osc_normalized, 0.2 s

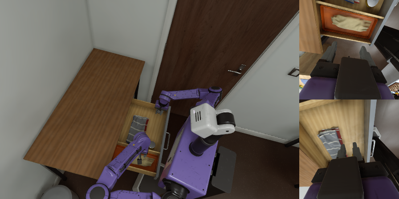R 302 -361 182, 3 6 -100, -98 -21 -4, 24. L 297 23 262, 0 0 -100, -98 -21 0, 74. Base. Camera 228 375 1365, 13 -56 -82, -90 -41 14

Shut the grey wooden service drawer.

[-0.138, -0.030, -0.061, 0.018, -0.045, -0.004, 0.62, 0.000, 0.000, 0.000, 0.000, 0.000, 0.000, -0.58, 0.000, 0.000, 0.000]
